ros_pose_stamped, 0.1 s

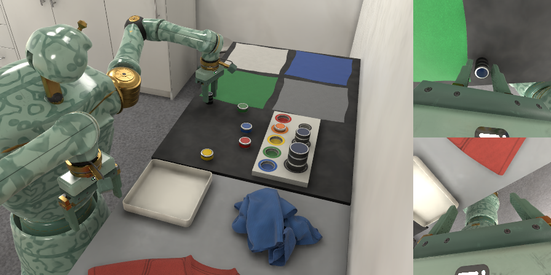R 451 -112 913, 0 0 -100, 0 -100 0, 110. L 269 552 810, -1 0 -100, 0 -100 0, 39. Base. Camera 994 -426 1553, -48 63 -61, 80 60 0
right_pose: {position: {x: 0.4512, y: -0.1117, z: 0.9131}, orientation: {x: 1.000, y: 0.000, z: 0.000, w: 0.000}}
right_gripper: {position: 0.1100}
left_pose: {position: {x: 0.2695, y: 0.5518, z: 0.8097}, orientation: {x: 1.000, y: 0.000, z: -0.003, w: 0.001}}
left_gripper: {position: 0.0387}
base: {forward: 0.0000, left: 0.0000, turn_left: 0.000}

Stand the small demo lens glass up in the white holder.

right_pose: {position: {x: 0.4514, y: -0.1116, z: 0.9130}, orientation: {x: 1.000, y: 0.000, z: 0.000, w: 0.000}}
left_pose: {position: {x: 0.2699, y: 0.5521, z: 0.8092}, orientation: {x: 1.000, y: 0.000, z: -0.002, w: 0.001}}
left_gripper: {position: 0.0357}
base: {forward: 0.0002, left: 0.0002, turn_left: 0.000}
